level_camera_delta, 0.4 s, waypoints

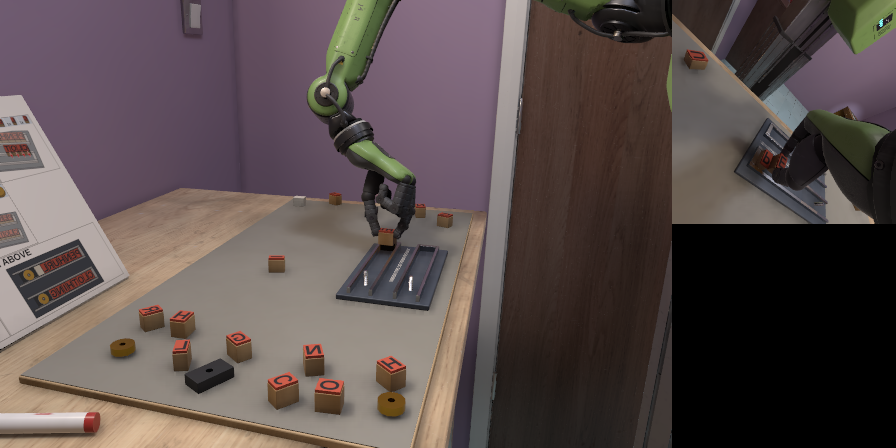R 81 262 837, -8 97 -22, 95 0 -32, 9, tips 15 30 124, 15 63 125, 7 45 63, -10 43 56. Base. Camera 320, 0 29 96, 100 0 0

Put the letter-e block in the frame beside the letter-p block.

R500508498502496502491t501519494i503481493m500499501r500499500 B500500500
